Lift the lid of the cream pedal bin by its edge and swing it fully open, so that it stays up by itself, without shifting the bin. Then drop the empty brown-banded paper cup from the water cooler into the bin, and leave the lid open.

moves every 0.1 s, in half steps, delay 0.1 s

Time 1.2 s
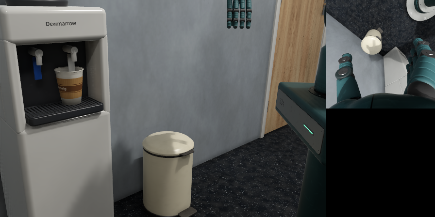C518 R571517564500600500493500400126t500424645i535574647m512574647r488574647l465574647

hold
R498514500500504502500t500503500i500496500m500496500r500496500l500496500
R494536502498512506500t500507500i500493500m500493500r500493500l500493500
R490564501495522512500t500510500i500491500m500491500r500491500l500491500
R484584501493530516500t500510499i500490499m500490499r500490499l500490499
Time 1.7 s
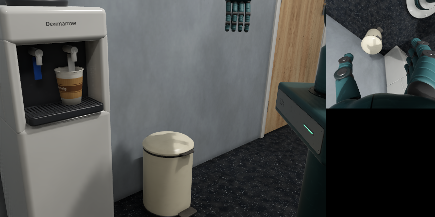C518 R570521564498600499488499401121t500429645i535568647m512568647r488568647l465568647

R480598501491534519500t500509499i500490499m500490499r500490499l500490499
R480598501491534519500t500508500i500490500m500490500r500490500l500490500
R480598501493534520500t500507499i500490500m500490500r500490500l500490500
R480598501493536520500t500507499i500489500m500489500r500489500l500489500
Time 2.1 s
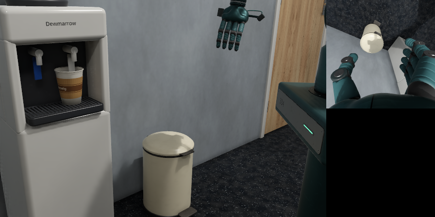C518 R566540564485599495466490406098t500439645i535555647m512555647r488555647l465555647

R480598501493536522500t500507499i500495500m500495500r500495500l500495500
R480598501491534521500t500508500i500495500m500495500r500495500l500495500
R480596501491534521500t500509500i500496500m500496500r500496500l500496500
R480594501493534520500t500501500i500498500m500498500r500498500l500498500
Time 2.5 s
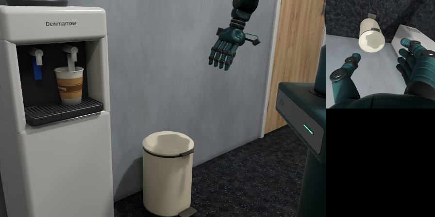C518 R561562564469595495445478420081t500447645i535546646m512546646r488546646l465546646

R480594501493536520500t500512500i500493500m500493500r500493500l500493500
R480594501493536520500t500501500i500499500m500499500r500499500l500499500
R478594499491534521500t500504500
R478590499491534521500t500507500i500499500m500499500r500499500l500499500
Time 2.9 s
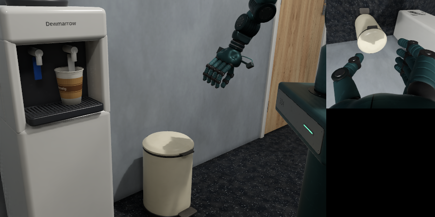C518 R557578564458591498432467434073t500451645i535543646m512543646r488543646l465543646

R480592501491536519500t500502499i500501500m500501500r500501500l500501500
R480590501493534520500t500501500
R480590499493534520500
R480588497493534520500
